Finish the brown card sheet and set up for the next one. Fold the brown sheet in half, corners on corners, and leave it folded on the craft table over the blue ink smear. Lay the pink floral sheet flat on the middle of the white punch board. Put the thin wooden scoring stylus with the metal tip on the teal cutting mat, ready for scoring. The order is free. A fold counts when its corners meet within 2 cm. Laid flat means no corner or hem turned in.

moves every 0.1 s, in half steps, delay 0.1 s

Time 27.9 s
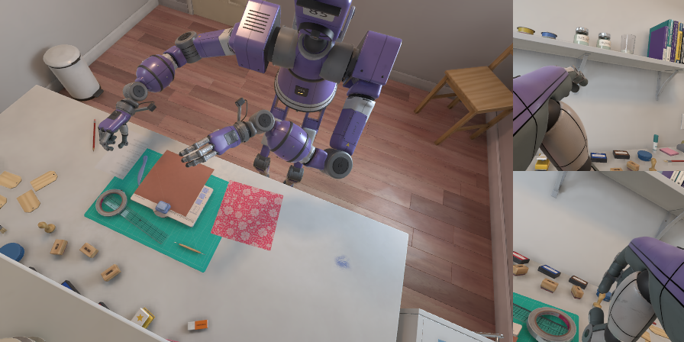C561 R389696376487578439457440432011t517528607i518565608m506543575r490540566e448669481 L464660356414549491526560576096t515536606i521370607m504369608r487369604e580681360

R457518561486500503500 L430602524491506486500e459508526
R469514544491500504500 L428606525491506486500e453482511
R482508522 L429606522491506486500e445462501
L433604521491506486500e440474516
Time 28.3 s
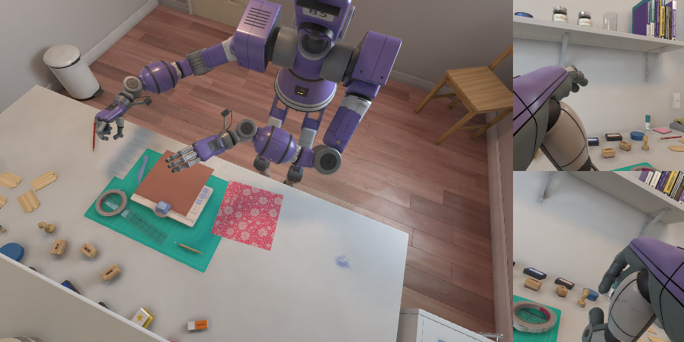C561 R380699388485572432458433438011t517528607i518565608m506543575r490540566e456682478 L451680360418556491534561571096t515536606i521370607m504369608r487369604e572682364

R498500501500500500500 L435604520492506486500e438496539
L441600520493504488500
L453592516494504489500
L466582511495502493500
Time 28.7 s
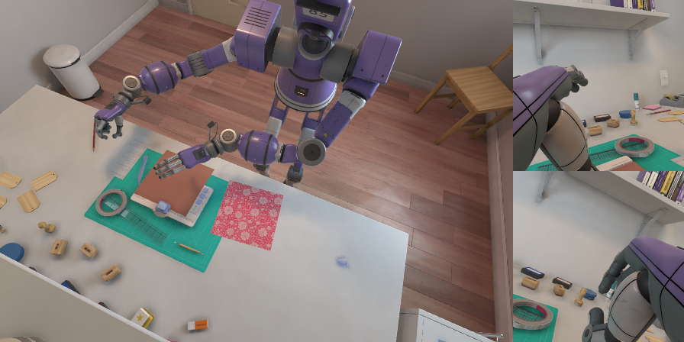C561 R379700388485572432458433439011t517528607i518565608m506543575r490540566e456683477 L438701364423563491543562566096t515536606i521370607m504369608r487369604e559680371

L479570506499502496500
L491556504
L498542501
L501530502
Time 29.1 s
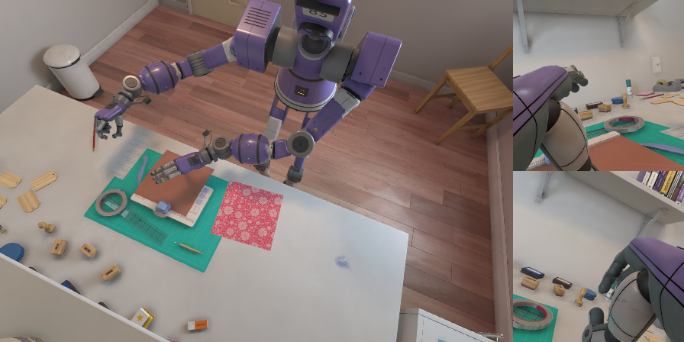C561 R379700388485572432458433439011t517528607i518565608m506543575r490540566e456683477 L433716366425565491546562564096t515536606i521370607m504369608r487369604e553683381

L500518500
L500512500
L500506500
hold
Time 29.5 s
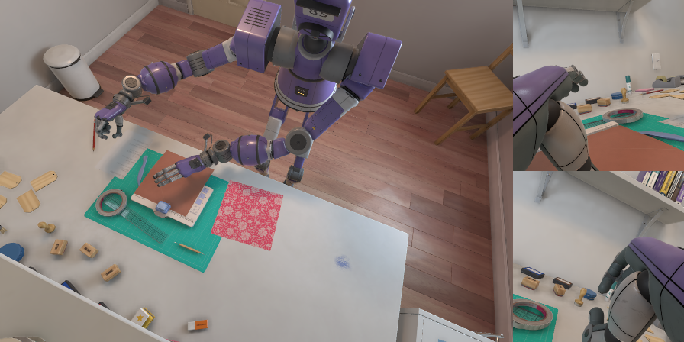C561 R379700388485572432458433439011t517528607i518565608m506543575r490540566e456683477 L433720366425565491546562564096t515536606i521370607m504369608r487369604e552684384

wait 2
L500500500
L500502500
hold
L501502502
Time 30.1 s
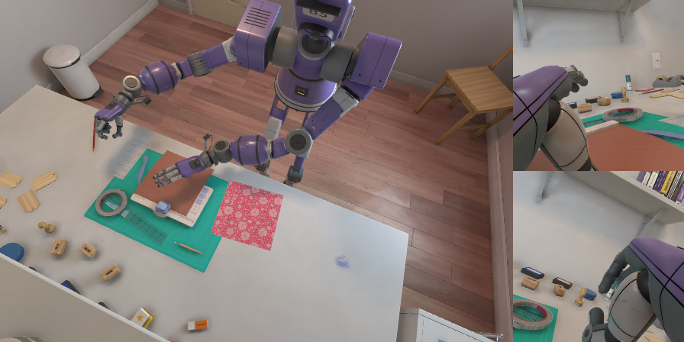C561 R379700388485572432458433439011t517528607i518565608m506543575r490540566e456683477 L433721366425565491546561564096t515536606i521370607m504369608r487369604e552684384

L504502509
L510504520
L514506531
L517506539t500500499
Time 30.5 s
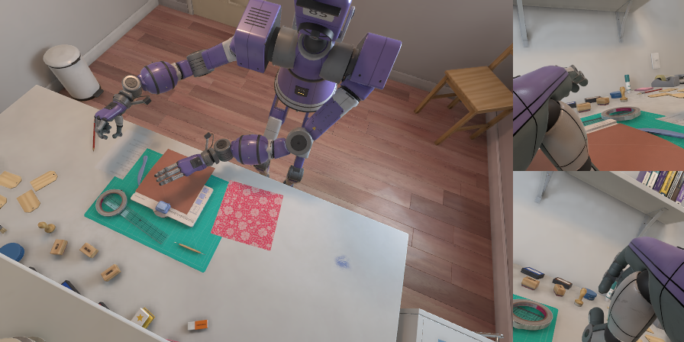C561 R379700388485572432458433439011t517528607i518565608m506543575r490540566e456683477 L434721369425565491546561564096t515536607i521370607m504369608r487369604e553685384

L518506542
L518502542t500502498
L518502542t500501499
L519502544
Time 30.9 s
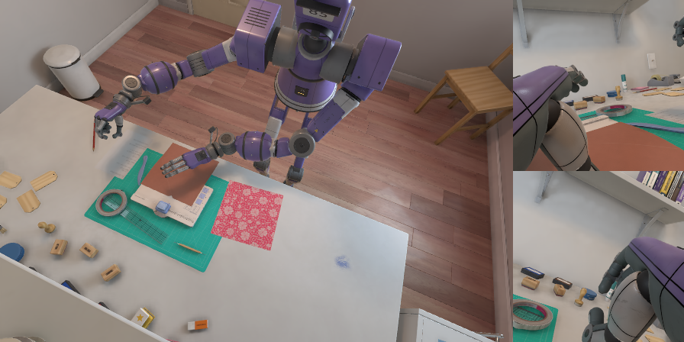C561 R379700388485572432458433439011t517528607i518565608m506543575r490540566e456683477 L438722377425565491546561564096t515536606i521370607m504369608r487369604e557690385

L517502545
L518504542
L515504535t499501500
L512504527t499501500
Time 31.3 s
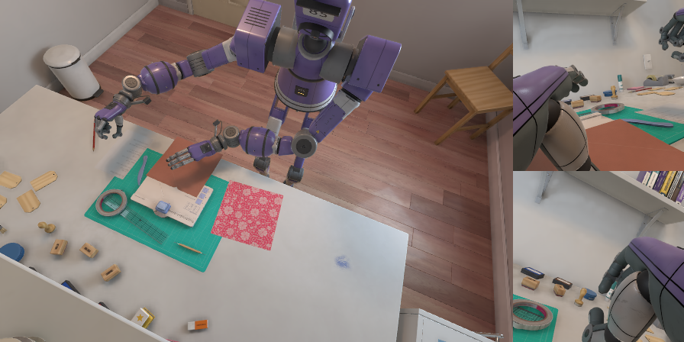C561 R379700388485572432458433439011t517528607i518565608m506543575r490540566e456683477 L442722386425565491546561565096t516536606i521370607m504369608r487369604e561693388

L506504515
Lt498501499
L501504502t498502499
L501504502498500501500t498502498
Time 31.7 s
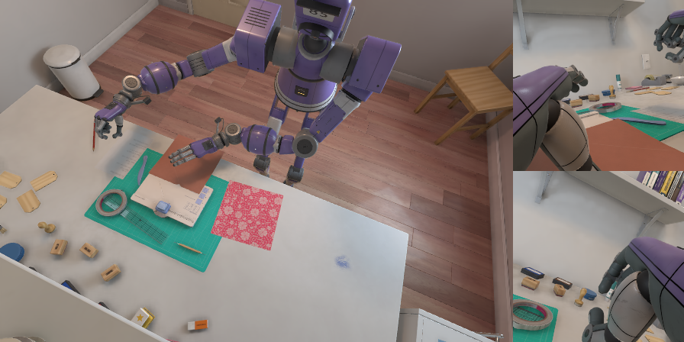C561 R379699388485572432458433439011t517528607i518565608m506543575r490540566e456683477 L443722388425566491546561565096t516535607i521370607m504369608r487369604e562695389

hold
L500500500t496503498
L500496500t497503498
L501488502498498501500t496503497
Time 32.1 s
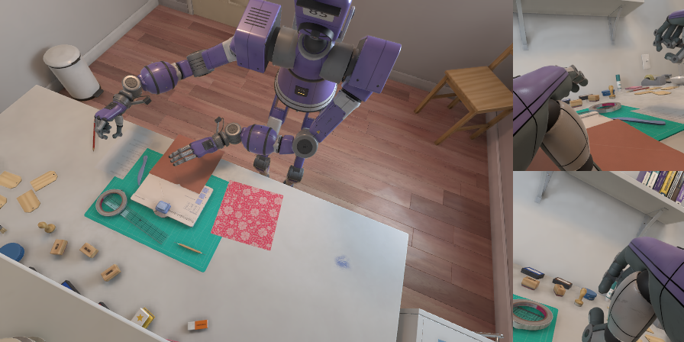C561 R379700388485572432458433439011t517528607i518565608m506543575r490540566e456683477 L443722389425566491546561565096t515536607i521370607m504369608r487369604e562695389

L501480504496496501500t498502497
L504474511493490505500t501500499
L510472520490484508500t503500500
L515476533489480511500t503499501
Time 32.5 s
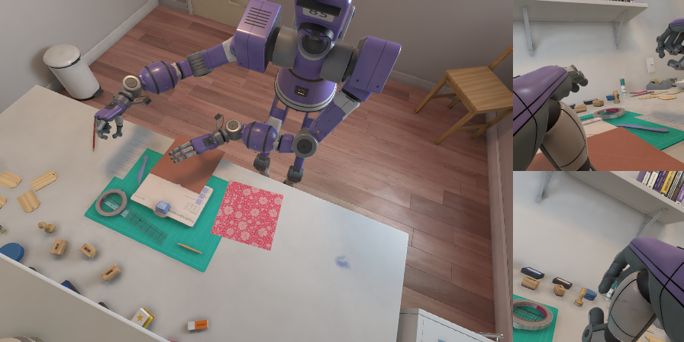C561 R379700388485572432458433439011t517528607i518565608m506543575r490540566e456683477 L444718390424564485542564565096t513537605i521370607m504369608r487369604e562695390

L518482542488480509500e498520556
L513488536490486508500e502522557
L507494519495492504500e507518547
Lt500499501i500502501m500501501r500501501e509514535
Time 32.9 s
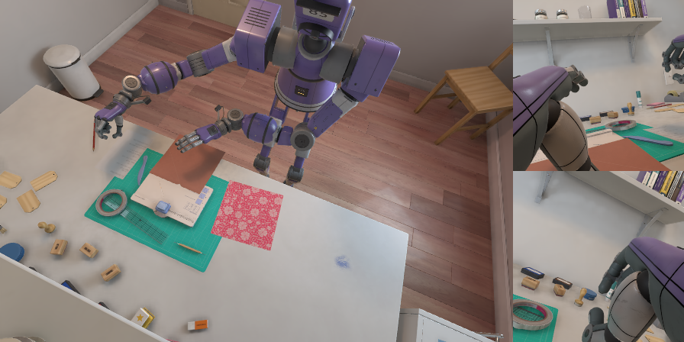C561 R379700388485572432458433439011t517528607i518565608m506543575r490540566e456683477 L447714396423558472530571564096t515536606i521370607m504369608r487369604e562699400

L510502520498498501500t500494506i500508506m500507506r500506506
L521504550497494503500t500488510i500512510m500512510r500512510e515518550
L527512567497494503500i500511509m500512509r500512509e514516555
R501500502 L527528567t500492506i500512509m500512509r500513509
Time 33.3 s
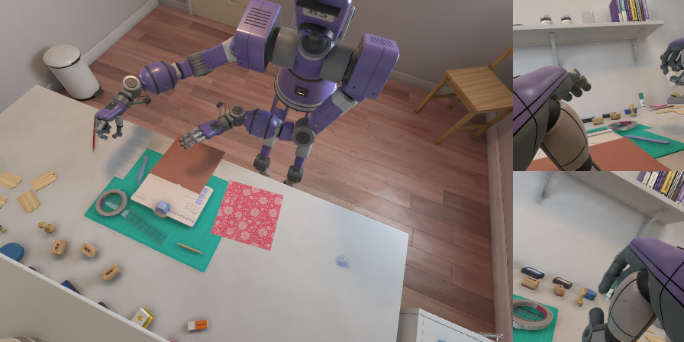C561 R379700388485572432458433439011t517528607i518565608m506543575r490540566e456683477 L449715403423556469527572564096t515528613i521379615m504378616r487378612e564702408

L521546550t500495503i500513508m500512508r500512508
L514562531t500496502i500514507m500512506r500512506
L508562514t500496502i500516504m500513503r500513503
L504554500t500495503i500513502m500513501r500512501
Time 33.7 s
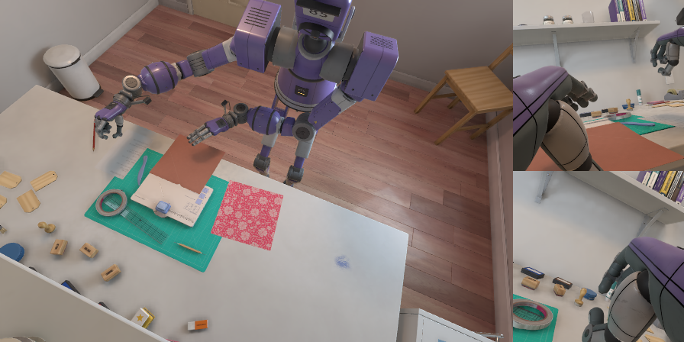C561 R379700389485572432458433439011t517528607i518565608m506543575r490540566e456683477 L453725412423556468526572564096t515521618i521395624m504393625r487393621e566704416

L500538489t500492504i500510500m500512500r500512500
L500524483t500493504i500510500m500512500r500512500
L499514481t500490503i500511500m500512500r500512500
L500510478t500490502i500511500m500512500r500512500
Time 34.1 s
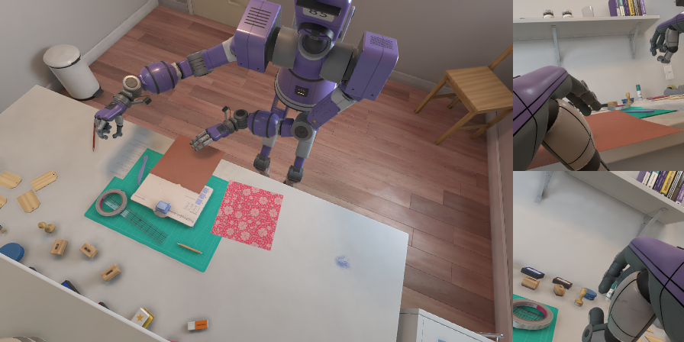C561 R379700389485572432458433439011t517528607i518565608m506543575r490540566e456683478 L454732410423556468526572564087t515512623i521411626m504409625r487409621e565704416

L499506479t500490501i500504500m500506500r500505500e504502499
L499504481t500489500i500504500m500505500r500505500e505502502
L500504489t500487500i500503500m500504500r500503500e503502503
L500502494t500487500m500503500
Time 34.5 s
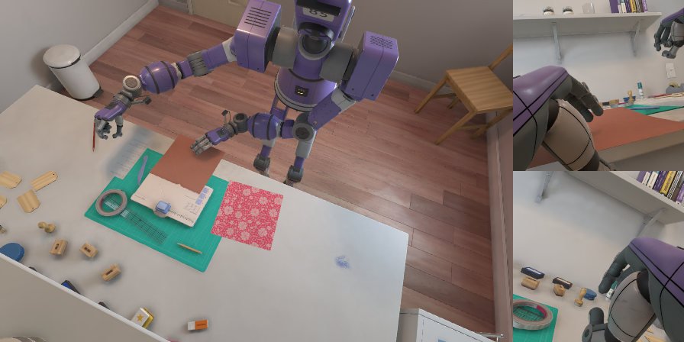C561 R379700389485572432458433439011t517528607i518565608m506543575r490540566e456683477 L453733406423556468527572564064t515498624i521419626m504419625r487419622e566704415

L500502496t500498500m500501500
Lt500488500i500508499m500504499
Lt500497500i500500499m500501500
Lt500499500i500499500
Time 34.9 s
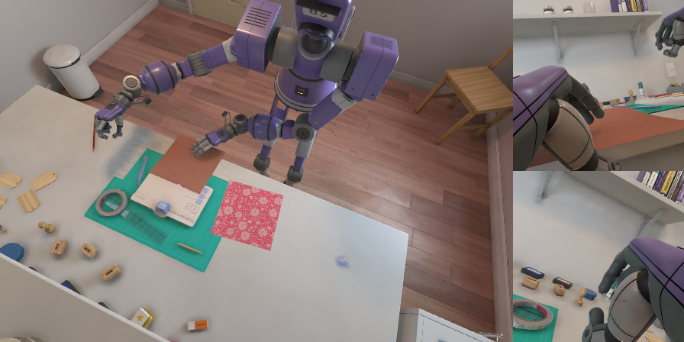C561 R379700389485572432458433439011t517528607i518565608m506543575r490540566e456683477 L453733405423556468527572564048t515487624i521425625m504423625r488420622e566704415

Lt499500500i500500501m500500501r500501500
L500496500t500495500i500504500m500505500r500505500
L500494500i500505500
L501488502t500495500i500506500m500505500r500505500
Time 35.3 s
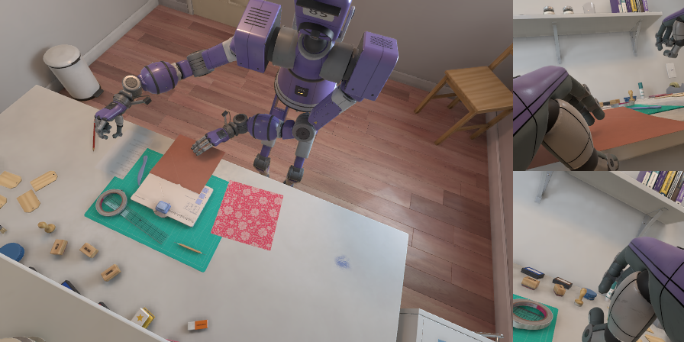C561 R379700389485572432458433439011t517528607i518565608m506543575r490540566e456683477 L453733405423556468527572564044t515484624i521426625m504425625r488423622e566704415

L501482504t500495500m500505500r500505500
L501476504i500505500m500505500r500505500
L501474502t500496500i500506500m500505500r500505500
L501474502t500495500i500506500m500505500r500505500
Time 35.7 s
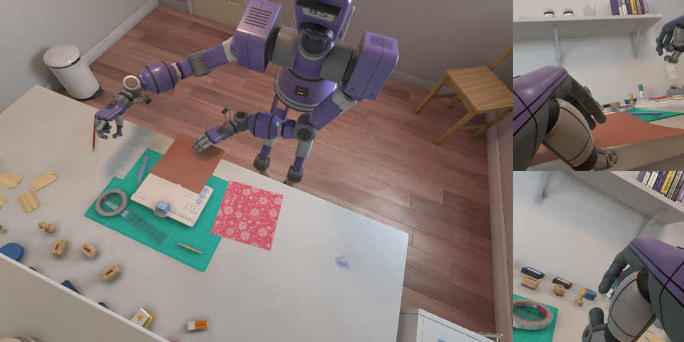C561 R379700389485572432458433439011t517528607i518565608m506543575r490540566e456683477 L454729406423556468527572564032t515479624i521432626m504431625r488429622e567705415

L501474502t500495500i500506500m500505500r500505500
L501478502t500495500i500506500m500505500r500505500
L501480502t500495500i500506500m500505500r500505500
L500482500t500495500i500506500m500505500r500505500
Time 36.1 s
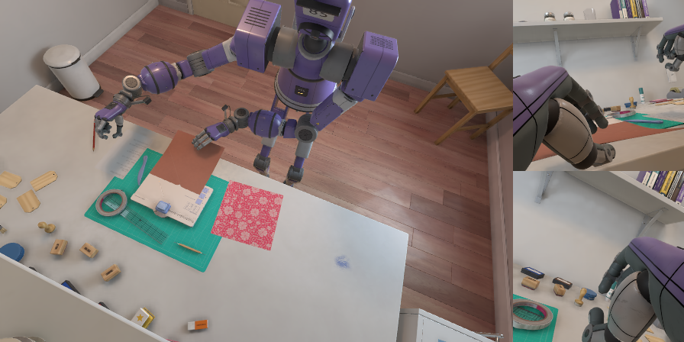C561 R379700389485572432458433439011t517528607i518565608m506543575r490540566e456683477 L454724406423556468527572564020t515473625i521439626m504438625r488436622e568705415

L500482500t500495500i500506500m500505500r500505500
L500486500t499495500i500506500m500505500r500505500
L500488500t499495500i500507500m500505500r500505500
L500492500t500494500i500507499m500505500r500505500
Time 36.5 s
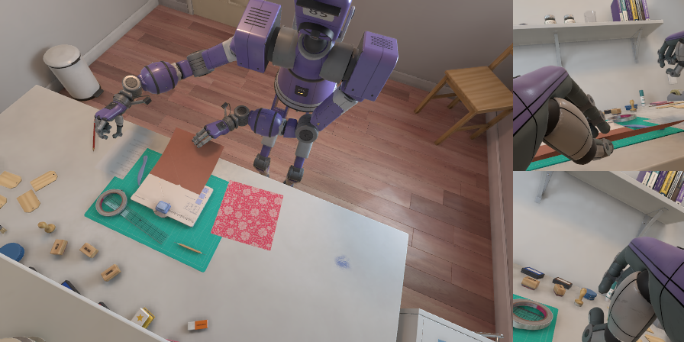C561 R379700389485572432458433439011t517528607i518565608m506543575r490540566e456683477 L454721406423556468527572564007t515467625i521447626m504444626r488442622e569705415

L500494500t500494500i500506498m500505500r500505500
Lt500494500m500506500r500505500
L500498500t500493499m500506499r500505500
Lt500491499m500505499r500506500
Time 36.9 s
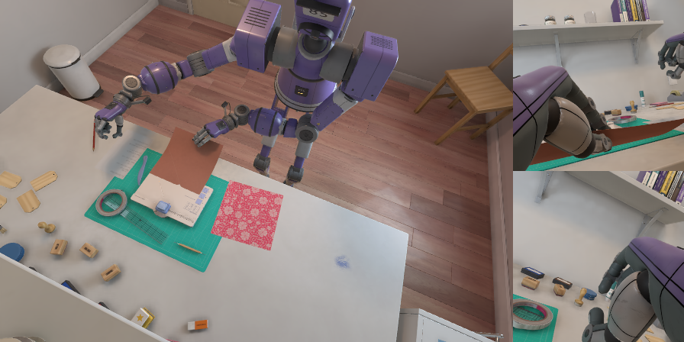C561 R379700389485572432458433439011t517528607i518565608m506543575r490540566e456683477 L454720406423556468527572564000t515464626i521450625m504449626r487448622e569706415

Lt501492498m500502499
Lt501487496i499506498m500504498
Lt502484494i499509497m501505497
hold
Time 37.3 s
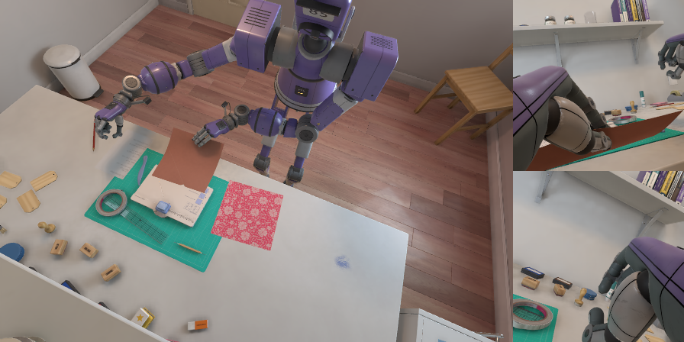C561 R379700389485572432458433439011t517528607i518565608m506543575r490540566e456683477 L454719406423556468527572564000t515462626i521449626m504451626r487453622e569706415

hold
L501500502
L506502504t501484495m500504498
L514502510500502500500
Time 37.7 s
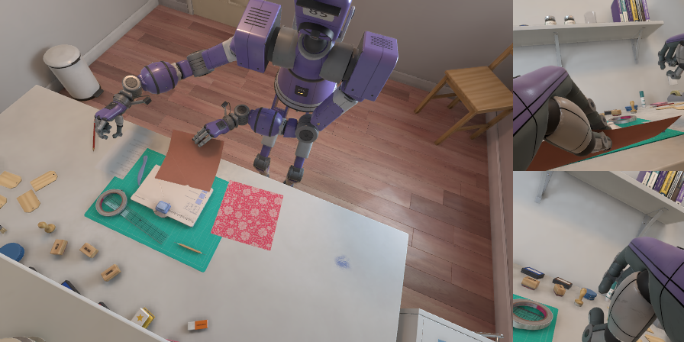C561 R379700389485572432458433439011t517528607i518565608m506543575r490540566e456683477 L454719406423556468527572564000t515463626i522450625m505451626r487453622e569706415

L527506520500504500500t501485495i499507497
L539508530500506500500
L550512537500506500500
L552510536500508500500
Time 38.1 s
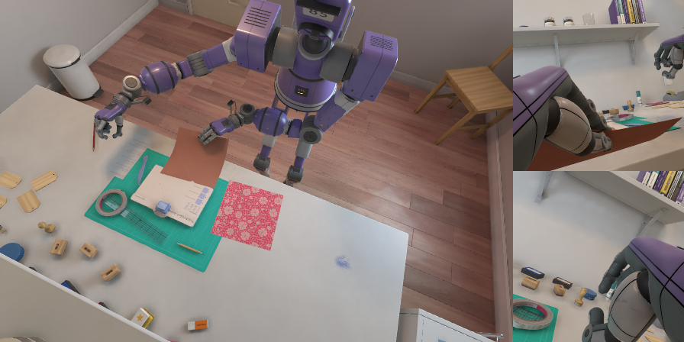C561 R379700389485572432458433439011t517528607i518565608m506543575r490540566e456683477 L460721411423556471529572563000t515463626i522451625m504451626r487453622e574708415

L545508530
L533506520502504499500e529508493
L515504505504504499500
L500500489506502498500
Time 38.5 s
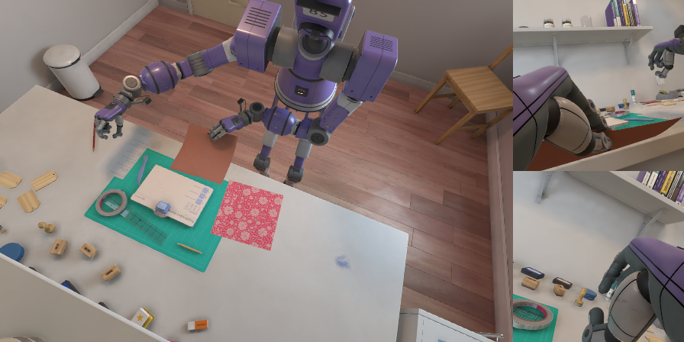C561 R379700389485572432458433439011t517528607i518565608m506543575r490540566e456683477 L469722417422557474531572562000t515463626i522451625m504451626r487453622e583711416

L491496476509500496500
L488490468515500494500t501485496
L485482465520500490500
L487478466525500488500e488496479
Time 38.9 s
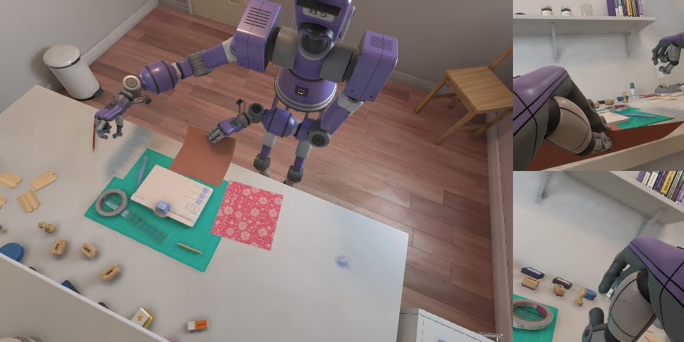C561 R379700389485572432458433439011t517528607i518565608m506543575r490540566e456683477 L467721412423561480534565568000t515463626i522451625m504451626r487453622e584711413

L485470467531500486500e478490464
L486468469533500485500e470486456
L486466469535500485500e465482453
L487472471535500485500e465480451
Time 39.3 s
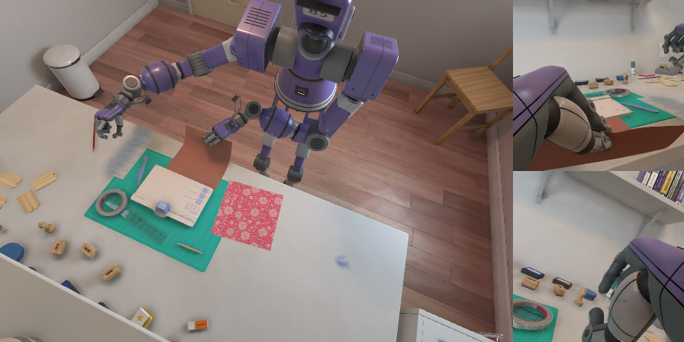C561 R379700389485572432458433439011t517528607i518565608m506543575r490540566e456683477 L464716406430571494539546580000t514463626i522451625m504451626r487453622e580709407

L486472469537500484500e463474448
L486476469537500484500e463470448
L488482468537500484500e467468446
L488488468535500485500e469466447
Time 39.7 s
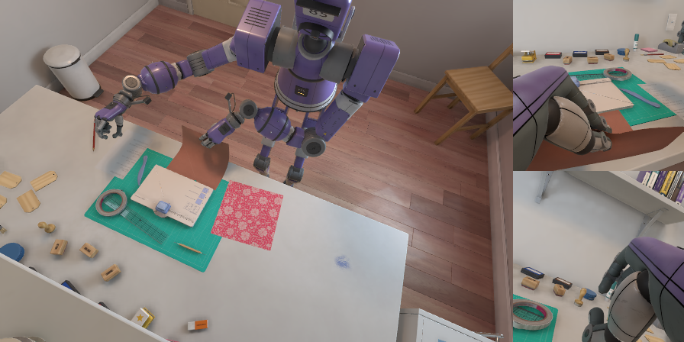C561 R379700389485572432458433439011t517528607i518565608m506543575r490540566e456683478 L462711400438577513543519588000t514463626i522452625m504451626r487453622e572704397

L488490468535500485500e470464449
L485492467535500485500e473462450
L484496463537500484500e475460452
L485500461535500485500e476458453
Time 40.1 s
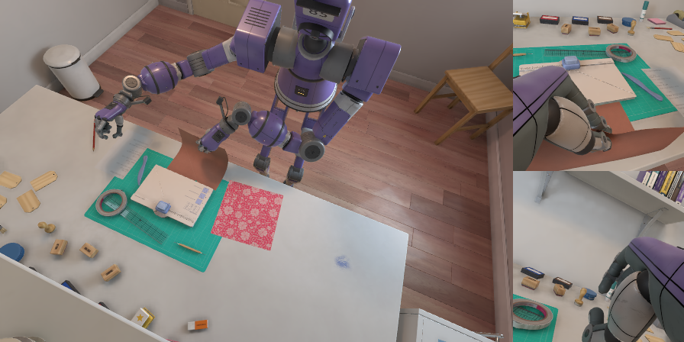C561 R379700389485572432458433439011t517528607i518565608m506543575r490540566e456683478 L459709394446578532543493590000t514463626i522452625m504451626r487453622e567697386

L484504457537500484500e478456453
L483510455537500484500e477454457
L480516452537500484500e477452462
L480518452533500485500e475452469
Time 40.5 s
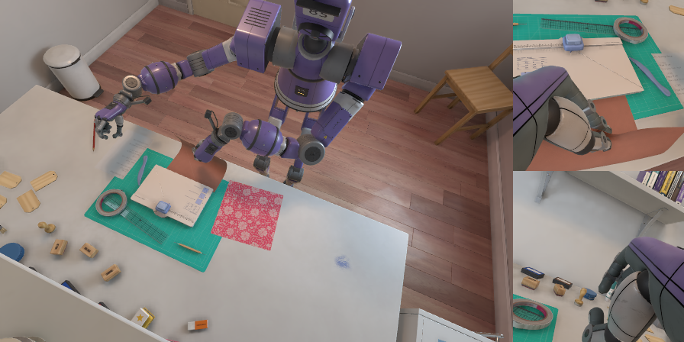C561 R379700389485572432458433439011t517528607i518565608m506543575r490540566e456683478 L456710386455572552541465584000t514463626i521452625m504451626r487453622e562688377

L482522453531500486500e473454474
L484526457531500486500e471454481
L487532464527500488500e470458490
L488534468524500489500e468460499
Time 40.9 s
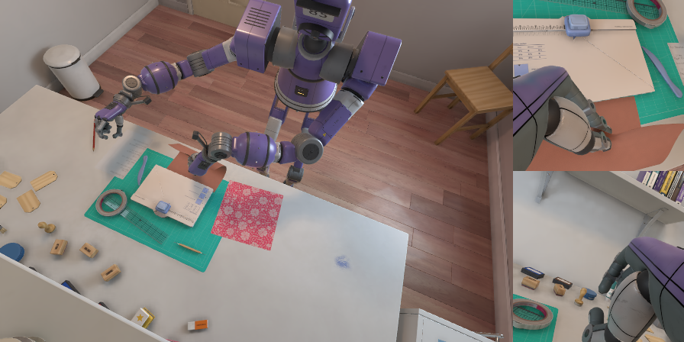C561 R379700389485572432458433439011t517528607i518565608m506543575r490540566e456683478 L453714378461563568536443574000t514463626i521452625m504451626r487453622e557678372

L490534474520500490500e468464506
L494532479517500494500e469468509
L496524484511498496500e478476508
L498514490e481484505
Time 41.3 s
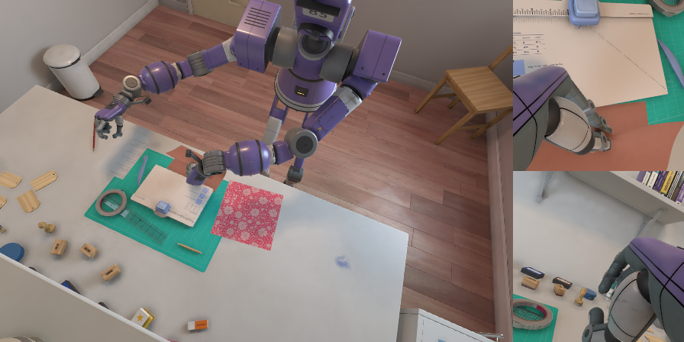C561 R379700389485572432458433439011t517528607i518565608m506543575r490540566e456683478 L451721373465555576533431565000t514463626i521452625m504452626r487453622e550671373

L499508496501500497500e491490504
hold
hold
L500500500500500500500
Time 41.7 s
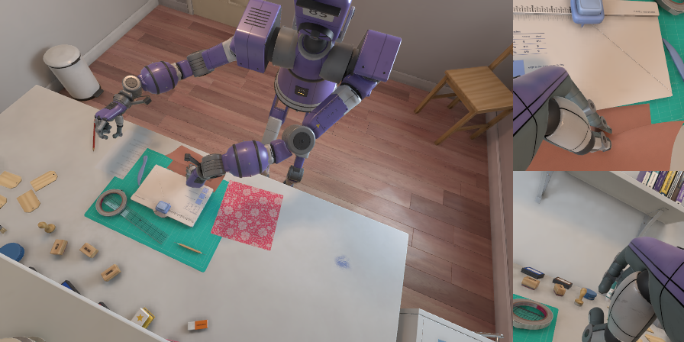C561 R379700389485572432458433439011t517528607i518565608m506543575r490540566e456683478 L451722372465554577532430564000t514463626i521452625m504452626r487453622e547668373

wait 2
L502500499500498500500
L505500496500496500500
L508500493500490500500e519506482
L508502493500488500500e522504479
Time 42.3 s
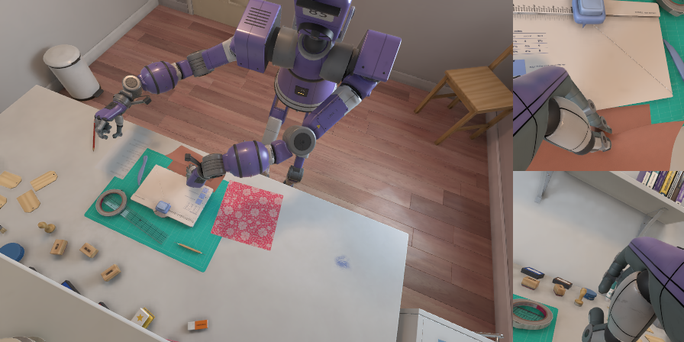C561 R379700389485572432458433439011t517528607i518565608m506543575r490540566e456683478 L451722372464554576531430564000t514463626i521452625m504452626r487453622e548669373

L508500493502486499500e524504478
L511502494503488501500e523506481
L508500493501490502500e519502482
L505500496500494500500e511498489
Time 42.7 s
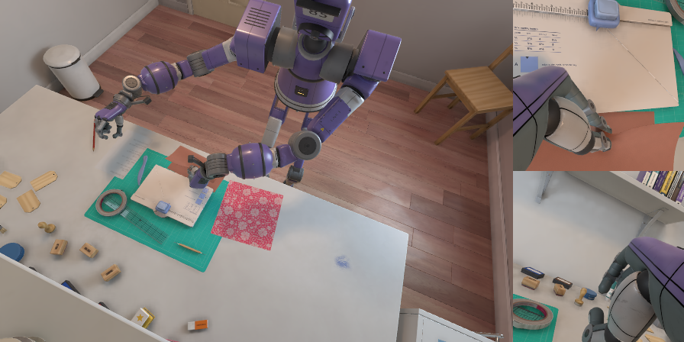C561 R379700389485572432458433439011t517528607i518565608m506543575r490540566e456683478 L452722370457553573525429566000t514463626i521452625m504452626r487453622e553670368

Le504498494
L502500499
hold
hold
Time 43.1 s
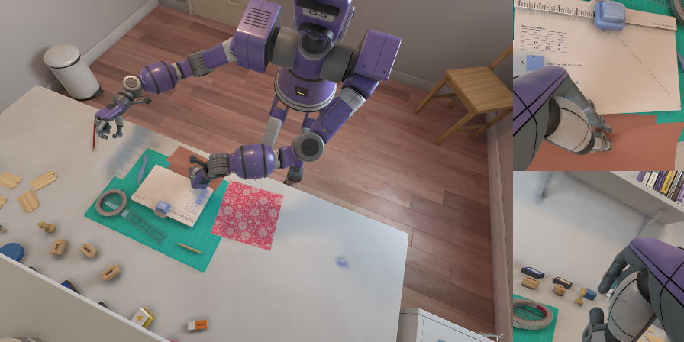C561 R379700389485572432458433439011t517528607i518565608m506543575r490540566e456683478 L453722370455553572523429567000t514463626i521452625m504452626r487453622e555670367

hold
Ri500501500
Rt500494506i499510504m500501505r500500502
Rt500475514i498531508m499513524r499502518
Rt499452510i501550503m497550540r497529544
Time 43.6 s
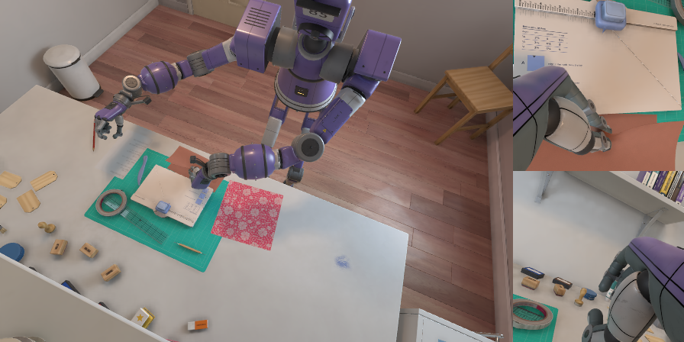C561 R379700389485572432458433439017t517525611i517571611m506544578r490540568e456683478 L453722370455553572523429567000t514463626i521452625m504452626r487453622e555670367

Rt496446495i504547497m498572530r496566543
Rt497461487i504530492m499568509r498581519
Rt496481487i503515493m500538494r501557497
Rt500494494m500519493
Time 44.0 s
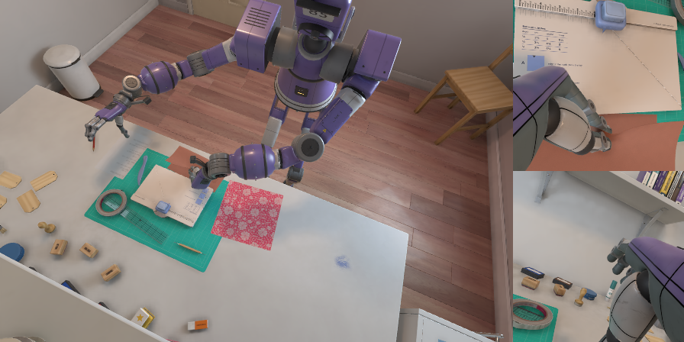C561 R379700389485572432458433439096t514467611i520625610m504619614r486612614e456683478 L453722370455553572523429567000t514463626i521452625m504452626r487453622e555670367

Rt501498497r501512493
R502500499
R511502500501496504500
R522504500504490509500
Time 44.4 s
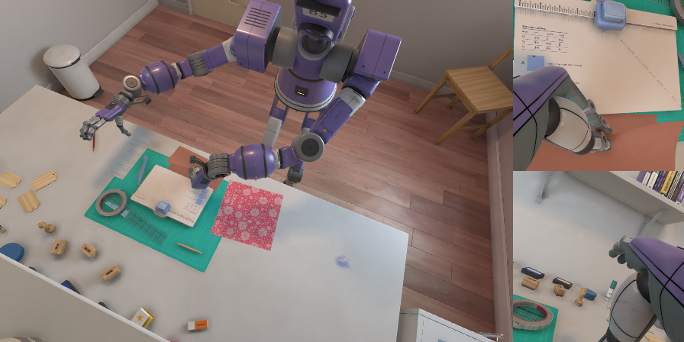C561 R380700388485572432458433439096t515464606i521629607m504630609r488630605e456683478 L453722370455553572523429567000t514463626i521452625m504452626r487453622e555670367

R537508503506482517500
R555512505508474522500 Le499492496
R575516506513466529500
R583518505515462533500 L499500498e500488494
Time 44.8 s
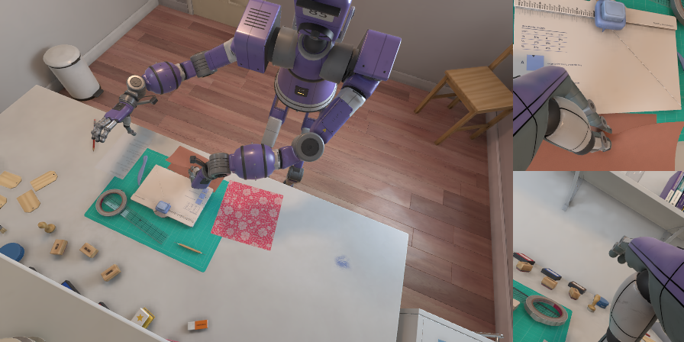C561 R388702389485573433477432431096t515464606i521629607m504631609r488631604e459685479 L453722370455553572523429567000t514463626i521452625m504452626r487453622e555669367

R588518505515460535500 Le498490494
R589518505514460537500
R592518506514458537500e519498529
R592520506515458535500 Le500492496
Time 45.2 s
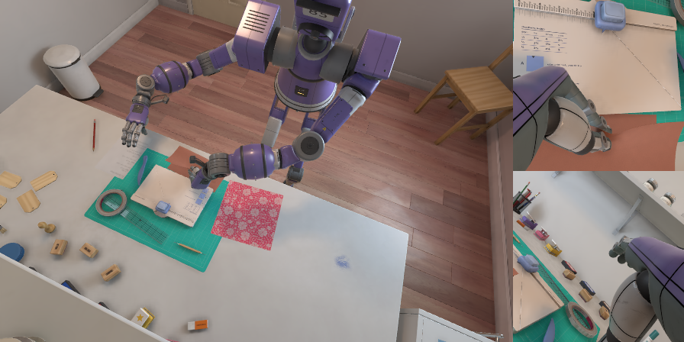C561 R406705391483576437514439422096t515464606i521629607m504631609r488631604e464687485 L453722370455553572523429567000t514463626i521452625m504452626r487453622e554667366

R588518505515460535500 L499500498
R589520505515460535500
R590520507515458535500
R590520507515458535500
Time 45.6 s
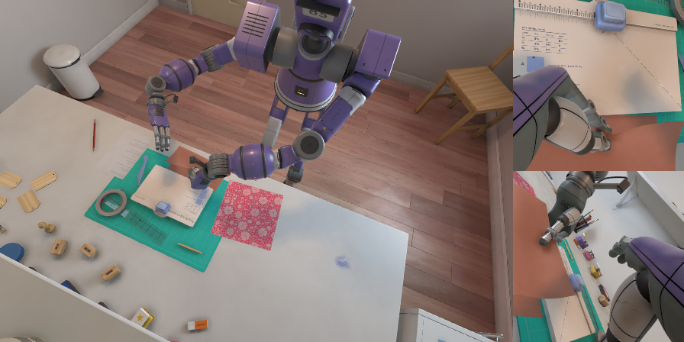C561 R425709392481578440550456426096t515464606i521629607m504631609r488631604e468686491 L453722370455553572523429567000t514463626i521452625m504452626r487453622e554666365

R589518505515460535500
R587518504515462535500e498476524
R586520502515462535500
R578518496513466529500
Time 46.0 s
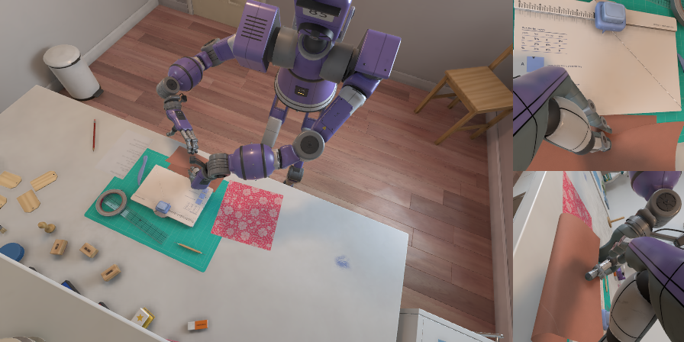C561 R442713393476579443577480440096t515464606i521629607m504631609r488631604e469683496 L453722370455553572523429567000t514463626i521452625m504452626r487453622e554666365

R570518482511472524500
R555518471506480515500 L499500498
R539520462503488507500
R528524460
